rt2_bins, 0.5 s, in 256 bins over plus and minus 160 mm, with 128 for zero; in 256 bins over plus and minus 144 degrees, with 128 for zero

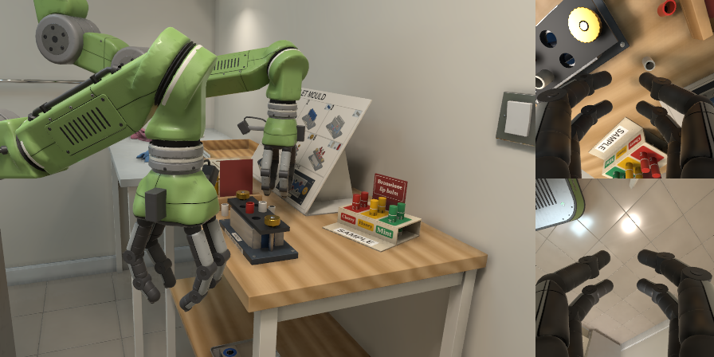R 495 -275 74, 0 0 -100, 98 -21 0, 28, tips 18 -22 147, 18 22 147, -18 22 147, -18 -22 147. L 573 156 83, -1 0 -100, 8 100 0, 28, tips 18 22 146, 18 -22 146, -18 -22 146, -18 22 147. Base. Camera 649 -741 346, -11 96 -26, 99 12 4

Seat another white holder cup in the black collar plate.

0 128 128 128 128 128 128 197 128 128 128 128 128 128 128 128 128 128 128 128 130 148 106 128 128 111 199 128 128 128 128 128 128 128 128 128 128 128 128 128 128 128
